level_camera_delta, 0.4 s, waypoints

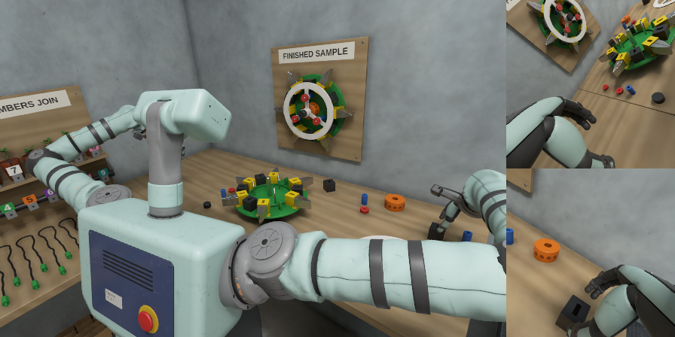R 443 460 567, -25 94 23, 68 0 74, 46, tips 13 10 105, 20 69 105, 5 69 106. L -344 343 936, 0 100 -1, -90 0 -43, 49, tips 13 -9 104, 20 -70 105, 5 -70 105. Base. Camera 1363, -4 41 91, 99 11 0

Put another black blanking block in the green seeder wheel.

R501524501500500500484t500508500i500491500m500491500 L500500500500500500499t500500501m500500500 B500500500
